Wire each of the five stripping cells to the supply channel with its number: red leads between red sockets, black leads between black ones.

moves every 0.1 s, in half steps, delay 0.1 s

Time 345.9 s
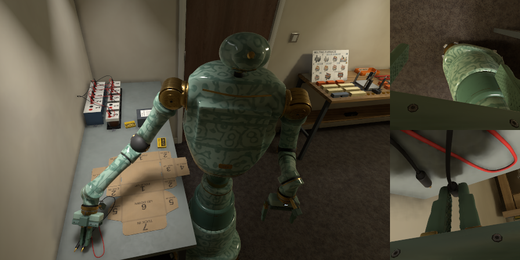C539 R400749361492570429599500489011e449685451 L603724380499598480400500507110e626692456

R500448500e497456505 L500448500e487460500
R500454500e500456503 L500454500e490460500
R500458500e502458499 L500460500e494458502
R500458500e502458499 L500460500e495458504
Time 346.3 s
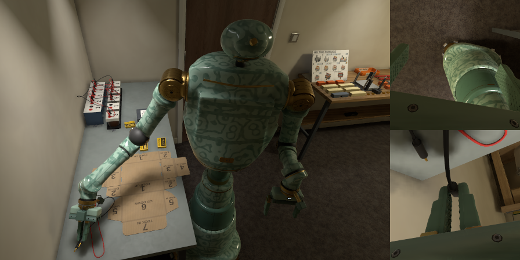C539 R400738361492571430599500489011e448675452 L603713380499598481400500507110e623683456

R500456500e500456500 L500456500e493458503
R501456502e498456501 L500454500e491458502
R500456500e498456501 L500454500e491458502
R500460500e499456498 L500460500e495458504
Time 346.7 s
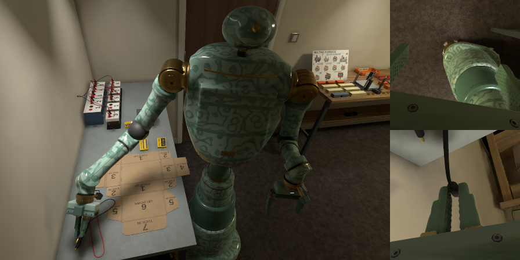C539 R400729361492571430599500489011e448666452 L603704380499598481400500507110e622675456

R500458500e499456498 L501460502e495458504
R500454500e498456501 L501456502e491458502
R500456503e500456500 L500456500e491458502
R501458502e502456499 L500458500e491458502
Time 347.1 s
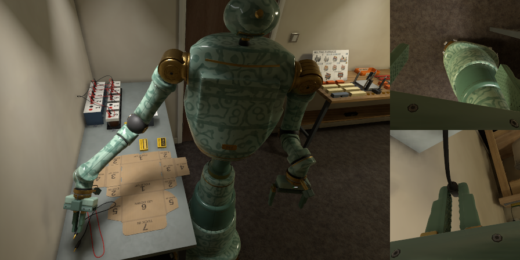C539 R400720361492571430599500489011e448657452 L603695380499598481400500507110e620666457

R500456500e500456500 L500458500e490458503
R500456500e499456498 L500458500e490458503
R500458500e499456498 L500458500e488458504
R500464500e501458494 L500462500e489458506
